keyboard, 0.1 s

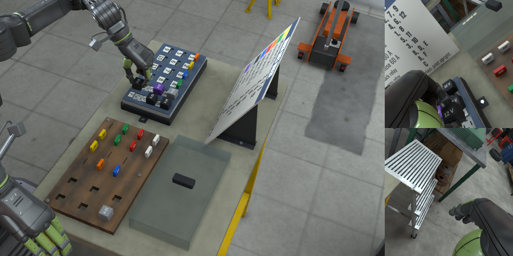R -225 856 494, 0 100 0, 90 0 -45, 96, tips 15 -12 123, 21 106 124, 4 106 125, -13 107 122, -28 104 102. L -88 1036 1131, -1 100 0, -92 -1 38, 12, tips 15 -27 124, 15 -64 125, 7 -45 63, -10 -42 56, -22 -42 51. Camera 1138, 5 73 68, 100 -7 0

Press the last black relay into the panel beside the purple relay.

L> d4 f4 w15 x12
